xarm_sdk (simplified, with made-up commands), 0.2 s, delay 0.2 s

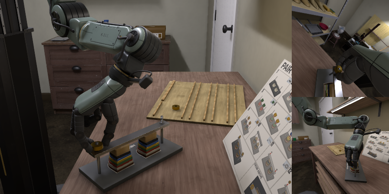R 442 -366 104, -1 0 -100, -90 -44 1, 19, tips 13 36 148, 32 76 151, 7 72 148, -14 52 68. Base. Camera 737 -924 452, -27 90 -35, 96 28 -2
arm.set_servo_cartesian([442.0, -366.4, 103.7, 179.5, 0.0, -63.6])
arm.set_gripper_position(139)
arm.move_thumb(13.0, 35.9, 147.9)
arm.move_index(32.5, 75.8, 150.5)
arm.move_middle(7.4, 71.9, 148.3)
arm.move_ring(-14.2, 52.1, 67.5)
base.move(0.0, 0.0, 0.0)

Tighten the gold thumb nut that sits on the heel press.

arm.set_servo_cartesian([443.2, -368.1, 103.3, 179.6, 0.0, -63.7])
arm.set_gripper_position(226)
arm.move_thumb(16.4, 28.6, 147.8)
arm.move_index(31.9, 83.2, 150.1)
arm.move_middle(7.3, 81.8, 148.2)
arm.move_ring(-14.3, 51.1, 70.5)
